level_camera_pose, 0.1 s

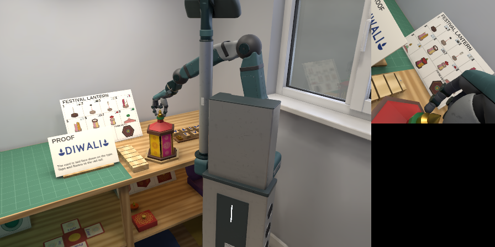R -136 492 1388, -3 100 2, -83 -4 56, 15, tips 9 26 124, 22 68 125, 7 45 69. Base. Camera 729, -1 37 93, 100 1 0
R466623597497600502417496556015t500500500i500500500m500500500 B500500500

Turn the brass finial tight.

R466623597496600502417496556005t489508500i509493500m500500499
